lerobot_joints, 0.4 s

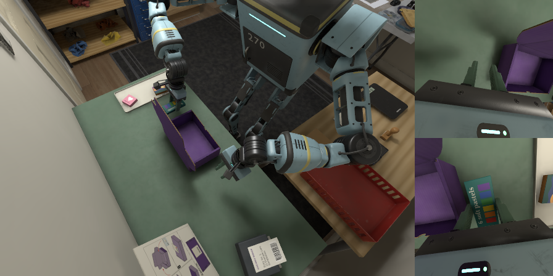R joints 113 35 -118 106 71 -62 85, 484 -169 83, 18 -2 -98, -11 -99 0, 50. L joints 80 51 -68 100 66 -66 41, 557 240 124, 32 -25 -91, -13 -97 22, 28. Torso joints 443. Base. Camera 789 378 857, -35 -34 -87, -75 66 4
{"right_j1.pos": 113.0, "right_j2.pos": 34.7, "right_j3.pos": -117.7, "right_j4.pos": 106.4, "right_j5.pos": 70.8, "right_j6.pos": -62.2, "right_j7.pos": 84.7, "right_grip.pos": 45, "left_j1.pos": 80.0, "left_j2.pos": 50.6, "left_j3.pos": -67.5, "left_j4.pos": 100.3, "left_j5.pos": 66.4, "left_j6.pos": -66.4, "left_j7.pos": 41.1, "left_grip.pos": 25, "t1.pos": 442.9, "forward.pos": 0.0, "left.pos": 0.0, "turn_left.pos": 0.0}

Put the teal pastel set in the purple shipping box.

{"right_j1.pos": 115.8, "right_j2.pos": 28.9, "right_j3.pos": -114.1, "right_j4.pos": 104.2, "right_j5.pos": 76.2, "right_j6.pos": -66.7, "right_j7.pos": 86.1, "right_grip.pos": 43, "left_j1.pos": 80.1, "left_j2.pos": 50.6, "left_j3.pos": -67.5, "left_j4.pos": 100.3, "left_j5.pos": 66.4, "left_j6.pos": -66.5, "left_j7.pos": 41.1, "left_grip.pos": 25, "t1.pos": 442.6, "forward.pos": 0.0, "left.pos": -0.1, "turn_left.pos": 0.0}
